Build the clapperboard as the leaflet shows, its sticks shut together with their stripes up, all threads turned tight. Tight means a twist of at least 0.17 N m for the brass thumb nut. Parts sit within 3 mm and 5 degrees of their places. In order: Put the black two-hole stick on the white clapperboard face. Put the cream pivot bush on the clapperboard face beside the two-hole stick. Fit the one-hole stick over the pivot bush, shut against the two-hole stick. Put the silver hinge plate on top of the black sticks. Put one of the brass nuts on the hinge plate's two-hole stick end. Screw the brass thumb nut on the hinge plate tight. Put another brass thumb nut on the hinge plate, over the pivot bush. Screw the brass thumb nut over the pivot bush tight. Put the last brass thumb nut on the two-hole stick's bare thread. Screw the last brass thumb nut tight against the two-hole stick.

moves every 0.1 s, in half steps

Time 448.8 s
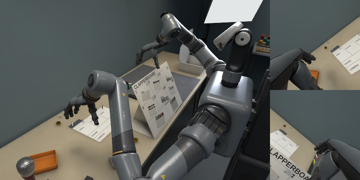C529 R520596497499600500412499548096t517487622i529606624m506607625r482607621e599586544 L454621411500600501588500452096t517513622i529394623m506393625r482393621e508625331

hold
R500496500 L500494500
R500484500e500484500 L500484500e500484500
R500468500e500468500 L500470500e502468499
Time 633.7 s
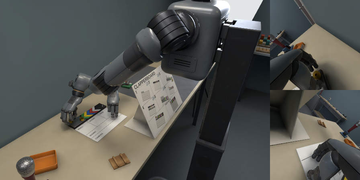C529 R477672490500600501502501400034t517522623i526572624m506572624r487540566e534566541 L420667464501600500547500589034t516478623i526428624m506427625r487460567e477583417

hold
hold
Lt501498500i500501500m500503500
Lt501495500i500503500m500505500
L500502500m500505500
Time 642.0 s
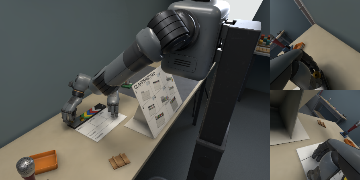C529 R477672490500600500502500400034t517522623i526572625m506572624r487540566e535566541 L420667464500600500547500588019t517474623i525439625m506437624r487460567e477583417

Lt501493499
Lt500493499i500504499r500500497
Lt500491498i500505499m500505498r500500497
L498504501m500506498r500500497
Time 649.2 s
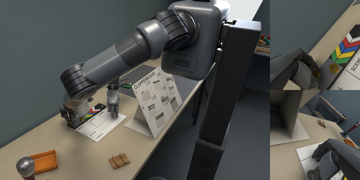C529 R477672490500600500502500400034t517521624i526572625m506572624r487540566e535566541 L420668465500600499558500419015t517470623i525439624m506438624r487460561e461564380

L500502500503614498500e460442575
L499500498502612499500t502486496i499507498m500510496r500499497
Rt500499500i500499500 L497500499499608498500
Ri500499500 L497500499498588497500
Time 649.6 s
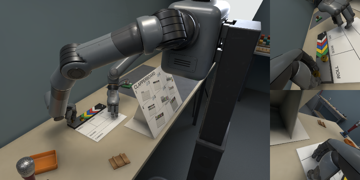C529 R477672490500600501502501400034t517522624i526573625m506572624r487540566e534566541 L420668465499600500479500402015t517470623i525439624m506439624r487459558e456558398

L498498501499562498500
L500498500499532498500r500499499e517532527
hold
hold
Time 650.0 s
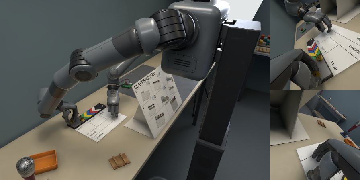C529 R477672490500600500502500400034t517522624i526572625m506572624r487540566e535566541 L420668464500600499451500413015t517471623i525439624m506439624r486458556e459564406

L499500503
hold
Lt500488497i500506499m500508497
hold
Ri500499499
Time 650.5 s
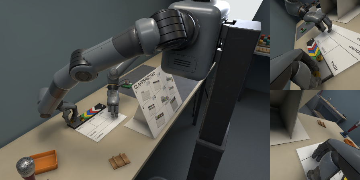C529 R477672490500600501502501400034t517522624i526571624m506572624r487540566e534566541 L421668464500600499452500412016t517471623i525439625m506439624r486458556e460564406

Lt500490497i500505498
Rt501499500 L499500503m500507497
Ri500500501 Li500504498
Ri500501501
hold
Rt500499500
Lt500495499i500502500m500504499
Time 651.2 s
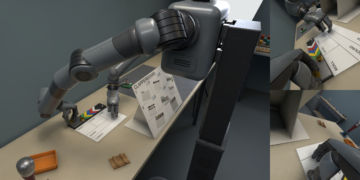C529 R477672490500600500502500400034t517522623i526571625m506572624r487540566e535566541 L421668465500600499452500412016t517472623i525439624m506439624r486458556e460564406

L498498501502496499500t500500501i500501500m500501500
L498498501500488500500t500501500i500499500m500499500
Ri500502500 L498498501500478500500t500501500i500498500m500498500
L498496501500462500500t500502499i500497499m500497499
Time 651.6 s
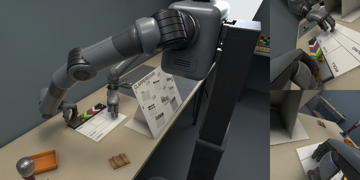C529 R477672490500600500502500400034t517522623i526571625m506572624r487540566e535567541 L421667465500600500460500408020t517474624i525437624m506438625r486458556e458562403

Rt500499501 L498496501500442500500i500497500m500497500
L499498503500420500500t500507500i501492500m500491500r500501504
L501502502500402500500t500505500r500502506
Rt500499501 L501502502498390501500r500502508
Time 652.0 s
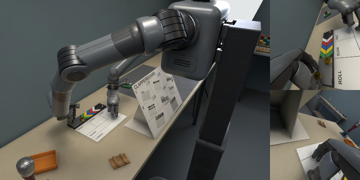C529 R477672490500600500502500400034t517522623i526572624m506572624r487540566e535566541 L420667465501600500515500401032t517479624i526430624m506430625r487459559e456557389

L498502501498388501500t500499500
L497500502498388501500t500499500r500500504
Ri500499500 L496502500498386504500e539566490
L497502502498384504500r500500502
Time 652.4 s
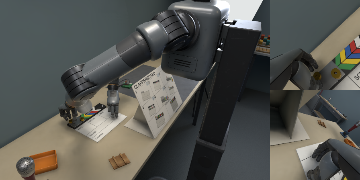C529 R477672490500600501502501400034t517522624i526573625m506572624r487540566e534566541 L420666465501600500584499446034t517479623i526429624m506428625r487460565e464568380

L497504502499386503500
L498506501498386501500e528554567
Rt500499500 L500506500498386501500
L499504503498388501500
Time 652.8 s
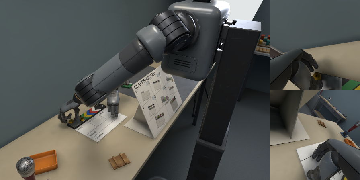C529 R477672490500600501502501400034t517522624i526572624m506572624r487540566e534566541 L419666465500600501596499527034t517479623i526429624m506428625r487460567e470580393

L501506502497386499500e534526614
L501506502497400499500
L501506502496424500500
L503506501497452499500
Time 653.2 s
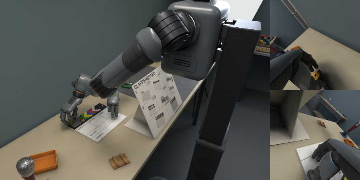C529 R477672490500600500502500400034t517522623i526572625m506572624r487540566e534566541 L419667465500600500554500584034t517479623i526429624m506428625r487460567e476583414

hold
L500502500498496501500
L500502500
hold
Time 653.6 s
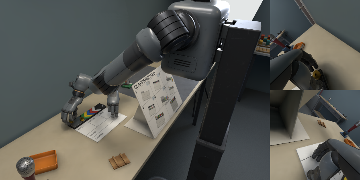C529 R477672490500600501502501400034t517522623i526572624m506572624r487540566e535566541 L420667465500600500546500589034t517479623i526429624m506428625r487460567e477583418

Rt500499500 L498502501t500495500i500504500m500505500
hold
L499504498m500505500
L499504498t500496500i500504500m500505500
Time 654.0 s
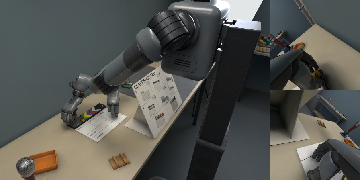C529 R477672490500600500502500400034t517522623i526572624m506572624r487540566e535566541 L420667464500600500547500588025t517474623i525432624m506433625r487460567e477583418

Rt500499501i500501501 Lt500496500i500504500m500505500
L500502500m500505500
L498502501500508500500t500499500i500504500m500505500
L498502501500522500500t500501500i500504500m500500499
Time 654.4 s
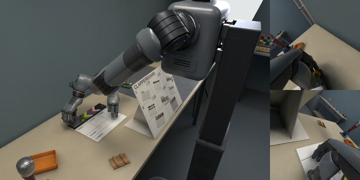C529 R477672490500600500502500400033t517522624i526571625m506572624r487540566e535566541 L420668464500600500549500587019t517472624i525436624m506437625r487460567e477583417

L498502501502542499500m500499499
L498502501502562499500t500499500i500499500m500502499e479498428
Ri500502500 L499502503500582500500t500492499i500501500m500506499r500500499
L501502502499598498500t501487497i500504499m500508498r500500497
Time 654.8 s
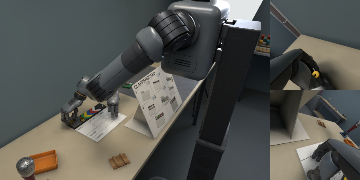C529 R477672490500600500502500400033t517522624i526571625m506572624r487540566e535566541 L420668465500600500581500558019t517472624i525437625m506437625r487460567e473583403

L501504502501608497500t501483495i499507498m500509497e469466402
Ri500502500 L500504500502612499500r500500497
Rt500498500 L500502500502614499500t500484495i499507498m500510496r500500497
L500502500501614497500r500500497e473444442
